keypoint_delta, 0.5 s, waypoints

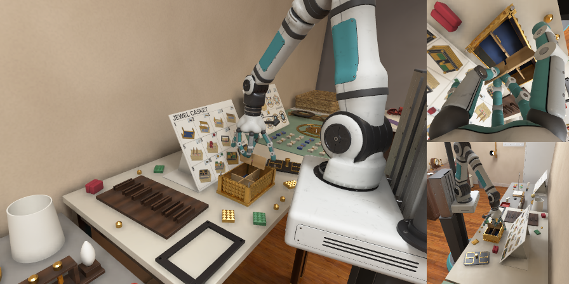R 148 383 926, -1 100 0, -64 -1 -77, 3, tips 0 -8 147, 89 -29 145, 6 7 148, -7 7 147, -89 -29 145. Base. Camera 518, 2 35 94, 100 -5 0

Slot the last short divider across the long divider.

R502512502499499498505500504t500506496i500500500m494493495r505494496l499500500 B500500500
